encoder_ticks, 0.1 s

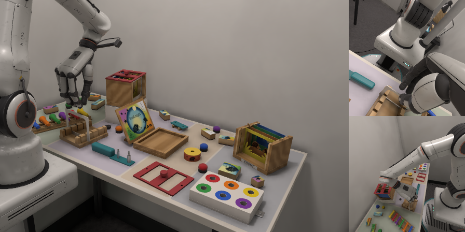R joints -16 12 109 -31 116 157, 399 105 161, 2 -3 -100, -100 1 -2, 7, tips 21 53 176, 33 81 178, 9 80 178, -14 57 94, -30 55 84. Torso joints 472. Base. Camera -362 -746 581, 79 47 -39, 53 -85 5
1867,2185,3283,1701,3367,3830,7,21,53,176,33,81,178,9,80,178,-14,57,94,-30,55,84,472,0,0,2048

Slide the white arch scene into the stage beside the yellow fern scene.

1861,2187,3301,1763,3322,3879,7,21,52,176,33,80,178,9,80,178,-14,57,94,-30,55,84,472,0,0,2048
